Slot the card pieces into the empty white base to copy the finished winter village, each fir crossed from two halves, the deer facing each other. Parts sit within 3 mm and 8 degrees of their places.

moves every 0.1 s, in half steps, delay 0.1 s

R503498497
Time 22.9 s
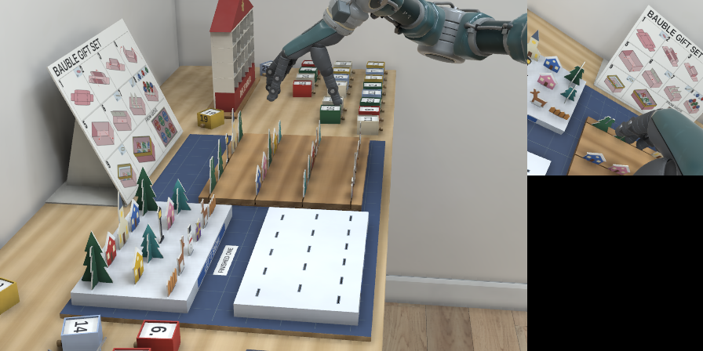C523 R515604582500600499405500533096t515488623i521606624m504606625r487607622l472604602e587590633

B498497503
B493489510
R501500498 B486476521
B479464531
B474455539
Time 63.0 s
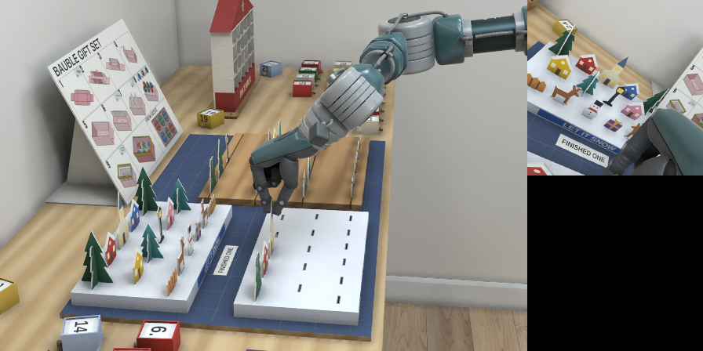C523 R500635535490599501406490531000t515536624i517550625m507545563r490543556l478542551e563587604

Rt500496499i498514501m500499502r500499501l500499501
Rt500491500i498519499m500499505r500499502
Rt501493500i499513498m500500506r500498506l501498505
Rt500498500i499505499m500499507r500499504l501499504
R500500500t500501500i500499501r500497504l501498504
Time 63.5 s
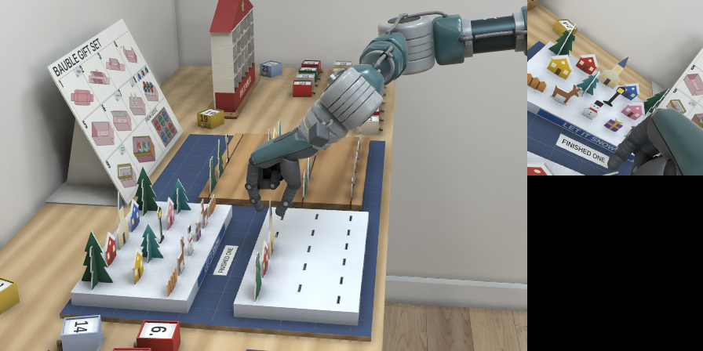C523 R500635535490599501406490531012t515528624i515565625m507544567r490542558l478540553e563587604

Ri500498501m500499504r500499505l500500504
hold
Rm500500502r500501503l501500502
Rl501500501
R504488498r500500501
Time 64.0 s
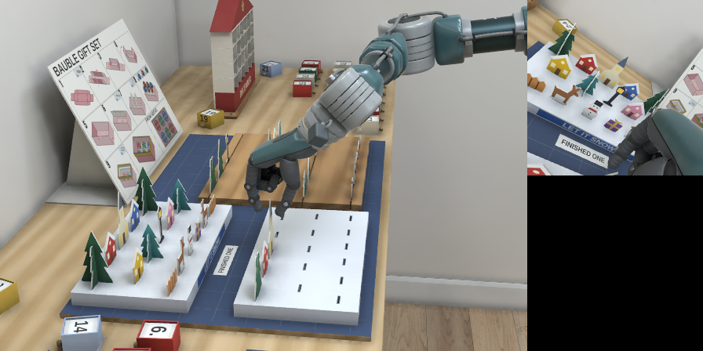C523 R499635535490599501406490531010t515529624i515564625m507543573r490540565l479539559e563587604

R503472497
R502452507
R502440523
R498448554
R494476587e521488574
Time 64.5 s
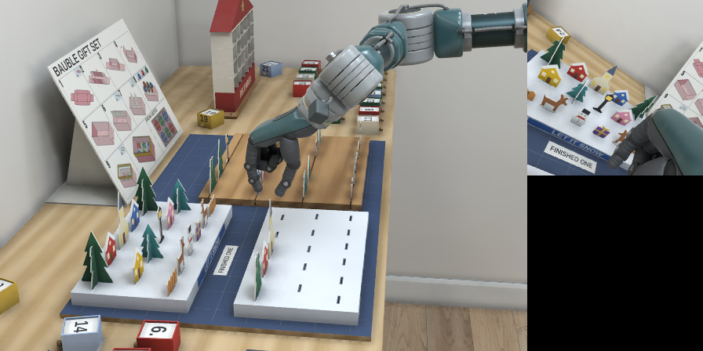C523 R499626538489599501406489531010t515529624i515564625m507543574r490540566l479539559e563584606

R494506608e529500586
R494520617e536506589
R494524614e542510586
R494524614
R493524613
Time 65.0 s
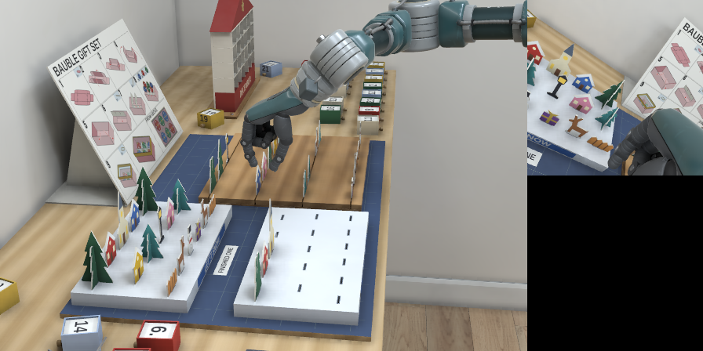C523 R497628566489599501405490531010t515529624i515564625m507543574r490540566l479539559e570583627

R493526613
R494526608e549506563
R496526602
R496524587
R498524564502500501500
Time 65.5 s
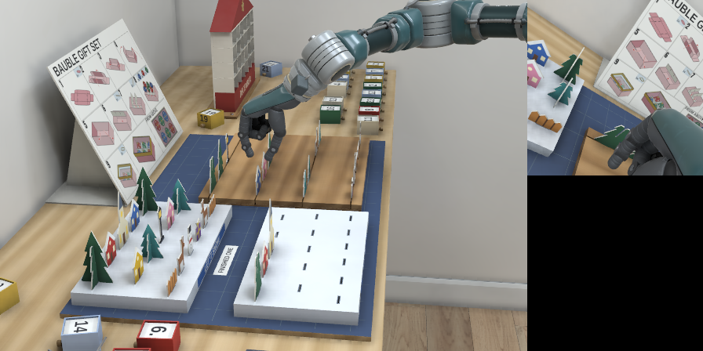C523 R494634593489599501406489531010t515529624i515564625m507543574r490540566l479539559e582586644

R498518536
R500508513
hold
hold
hold
hold
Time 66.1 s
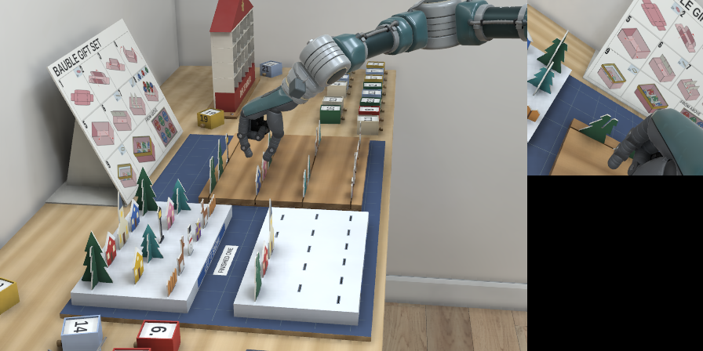C523 R494638600489599502406489531010t515529624i515564625m507543574r490540566l479539559e586587648

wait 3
R503516497t500504500i500495500
R501532496501500498500
R501536496t500504500i500495500
R500524497500500500500t500503500i501494500
R501512498t500503500i501495500
R503506500t500503500i501494500
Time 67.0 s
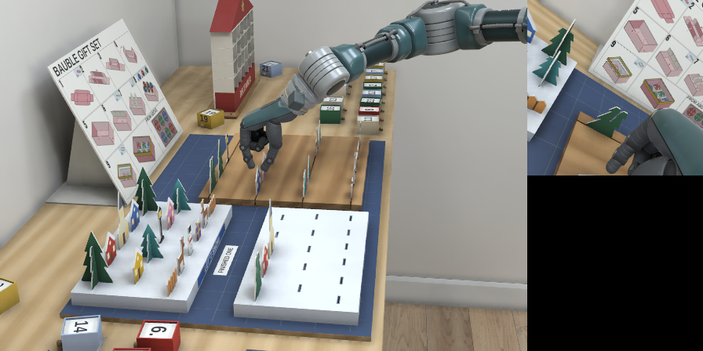C523 R493643600489599502405489531002t515533624i516558626m507543574r490540566l479539559e586590647

Rt500504500i501494499
Rt500504500
Rt500504500
Rt500501499
Rt501505498i501494498m500500499r500500498l500500499
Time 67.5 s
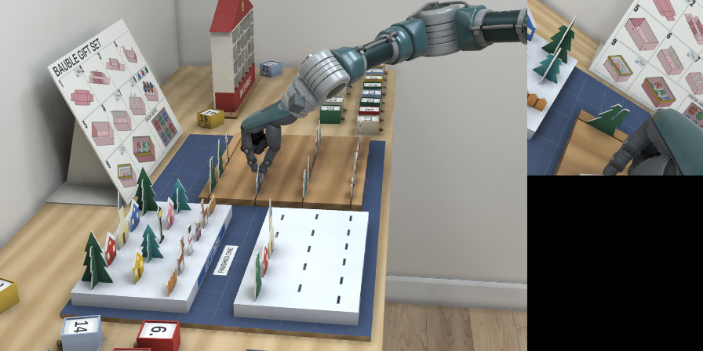C523 R493644600489599502406489531000t515538624i517552625m507543574r490540566l479539559e586590647

Rt501508497i502490496m500500497r500500497l500500497
Rl501500497
R501488496t501508497m500500497r500500497
R502472491i500492497m500500497r500500497l501501498e496482499
R506462471m500500497l500500498
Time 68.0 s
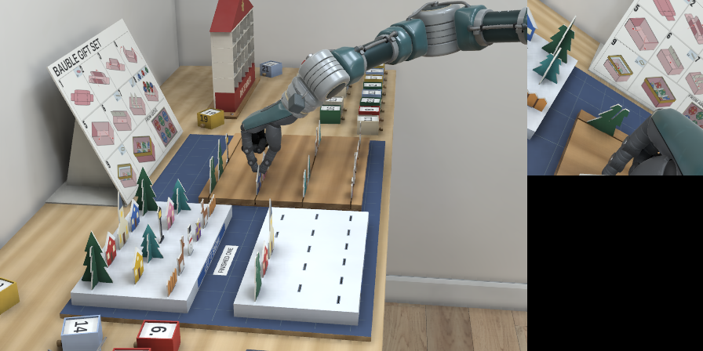C523 R493644600489599502406489531000t515538624i518550625m507543571r490540563l479539556e586590647

R512466437m500500497r500500497l500500498
R517478401m500500497l500500498
R518484384m500500497r500501497l500501498
R521488378e450502436
R521490378m500501498r500501498l500501498e451498431
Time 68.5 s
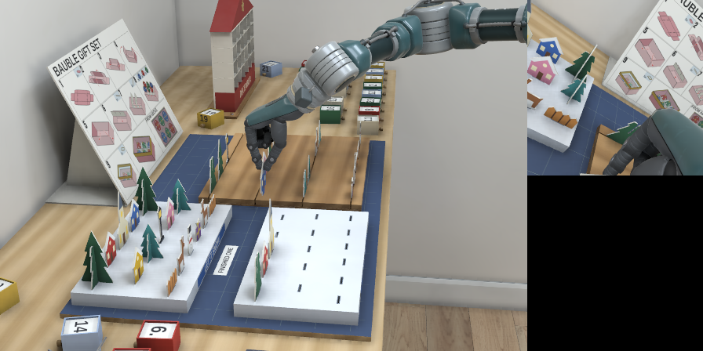C523 R496637583489599502406489531000t515538623i517550625m507543566r490540559l479540553e580588640

R519492379e452498424
R520496385e457502424
R517502404m500501499r499501499l500501499
R512512431
R508514460
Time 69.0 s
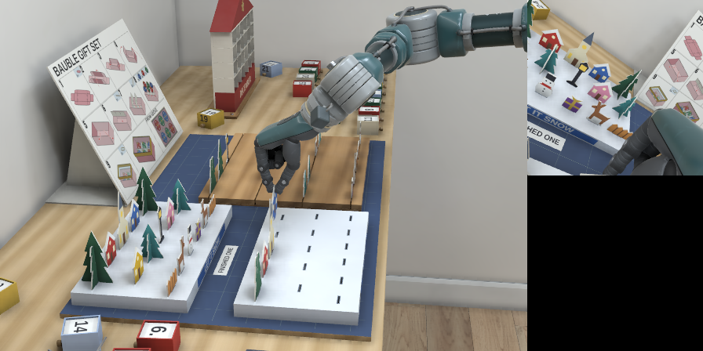C523 R501636555489599502406489531000t515538623i517550625m507545564r490541557l478541551e569588622

Rr500502499
hold
R501500498502500501500
hold
hold
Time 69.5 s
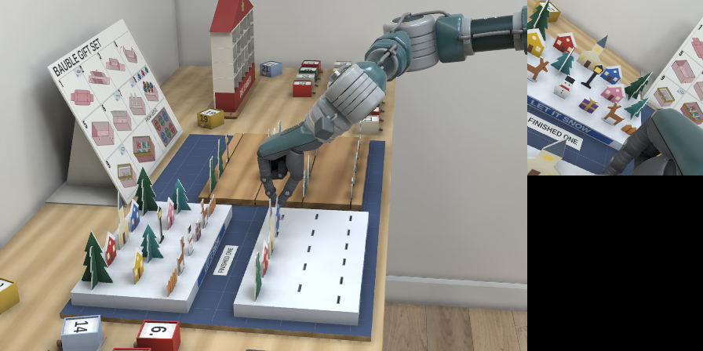C523 R502638550489599502406489531000t515538623i517550625m507545563r490543556l478542551e567590618

R500502500497498497500
R497506500495494496500
R497508500
R501508498
R503510497
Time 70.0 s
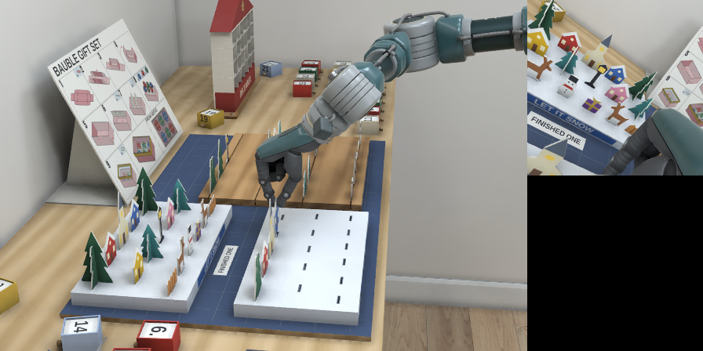C523 R502639550491600500405491529000t515538623i517550625m507545563r490543556l478542551e568591619

R503514497
R501516498
R501514498
hold
R503502497
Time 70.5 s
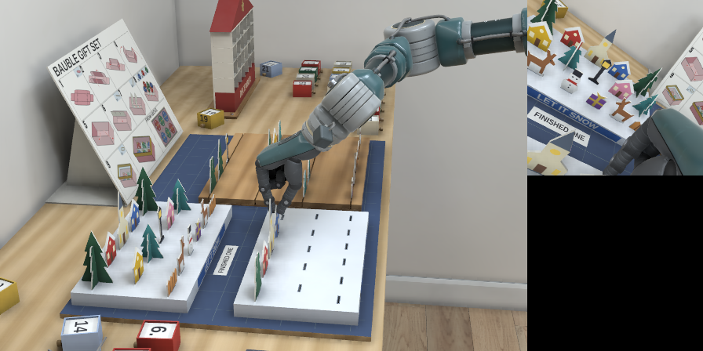C523 R502642550491600500405491529000t515538623i517550625m507545563r490543556l478542551e568593619

hold
hold
R501498498t501504499i501496499
Rt500499500i500499500
Ri500501500
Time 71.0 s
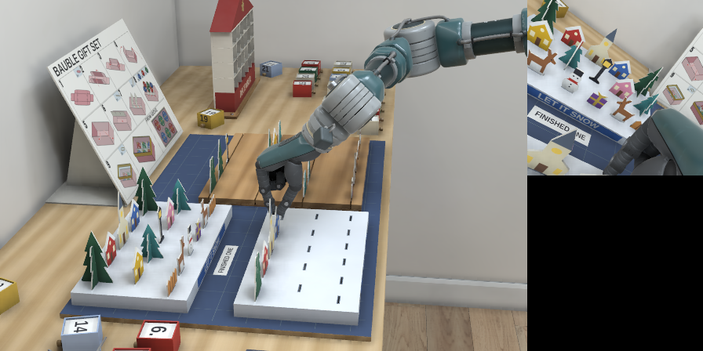C523 R502643550491600500405491529000t515538624i517551625m507545563r490543556l478542551e568593619

Rt500498500i500502500
Rt500498500
Rt500498500i499503500
Rt500493500i498510500m500498503r500498504l500499503
Rt500495500i498510500m500499503
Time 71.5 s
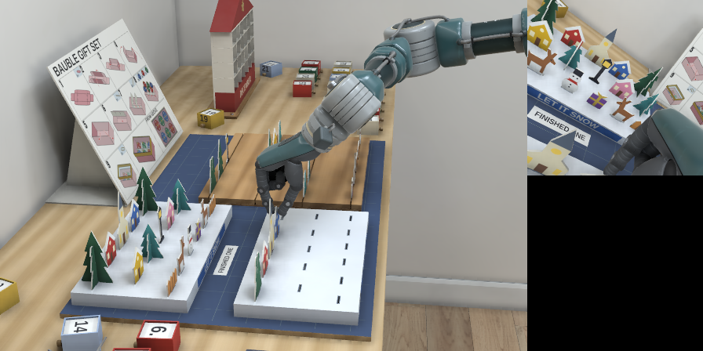C523 R502643550491600500405491529000t515534624i516554625m507545563r490543556l478542551e568593619

R503490497i499508500m500499507r500498507l501498506
R503474497r500500504l501499503
R499454504i500502500r500500504
R491434516m499500502r500500502l500500502e498462511
R480428538t500500501m499500502r500500502e505460525
